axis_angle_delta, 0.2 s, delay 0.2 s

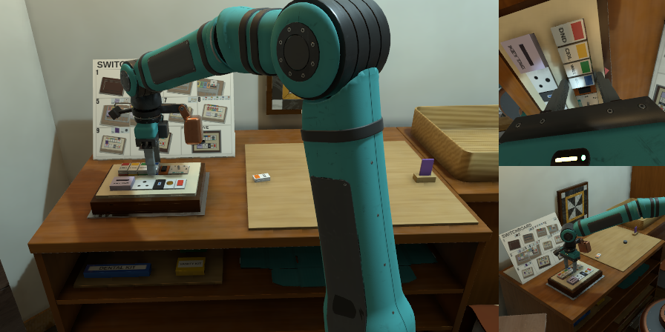R 519 502 848, 0 1 -100, 99 14 0, 52. Camera -379 145 1318, 88 11 -46, 12 -99 -1

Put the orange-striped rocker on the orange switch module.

position: 0.0 0.0 0.2; rotation: -1.00 -0.04 -0.01 0.1; gripper: 5.2
